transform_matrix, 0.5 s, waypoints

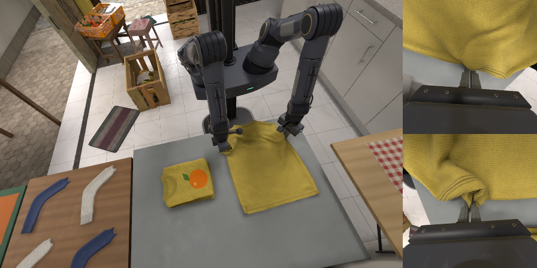R 425 -165 15, 0 0 -100, 100 0 0, 5. L 436 170 15, 1 0 -100, -92 -38 -1, 3. Base. Camera 866 -241 911, -53 -1 -85, 20 97 -14
right matrix: -0.002 1.000 0.005 0.425 1.000 0.002 0.000 -0.165 0.000 0.005 -1.000 0.015; gripper: 0.005
left matrix: 0.381 -0.925 0.010 0.436 -0.925 -0.381 -0.002 0.170 0.005 -0.009 -1.000 0.015; gripper: 0.003
base: 0.000 0.000 0.000

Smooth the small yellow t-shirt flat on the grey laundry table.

right matrix: 0.007 1.000 0.000 0.425 1.000 -0.007 0.000 -0.178 0.000 0.000 -1.000 0.032; gripper: 0.003
left matrix: 0.344 -0.939 0.005 0.436 -0.939 -0.344 0.000 0.181 0.001 -0.005 -1.000 0.033
